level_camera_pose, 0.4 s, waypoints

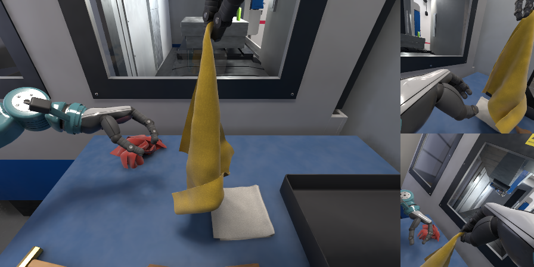R 17 29 283, -29 92 25, -32 -34 88, 0, tips 11 40 124, 21 45 124, 7 52 127. L -121 261 325, 72 58 -39, -55 13 -82, 28, tips 15 -25 125, 21 -68 125, 4 -69 125. Base. Head 0 36. Camera 469, 0 58 81, 100 0 0
R504507321471592525468466588000t500500500i500500500m500500500 L470565331572558461445513418028t500500500i500500500m500500500 B500500500 E500500

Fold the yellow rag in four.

Rt508531485i498484491m498486493 L473565332587536466460508409028
